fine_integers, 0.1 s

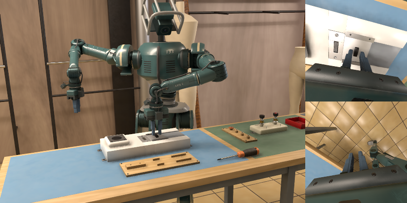R 262 -446 136, 1 0 -100, -100 6 -1, 16. L 413 27 73, -2 -2 -100, -50 87 -1, 22. Base. Camera 1797 281 556, -96 -19 -23, -18 98 -3
26215,-44638,13636,-21487,22800,-68,1577,41298,2665,7314,8015,-30129,195,2242,0,0,0

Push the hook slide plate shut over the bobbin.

26177,-44652,13642,-21487,22800,-70,1577,40006,3620,10314,8010,-30105,65,6042,10,-9,1
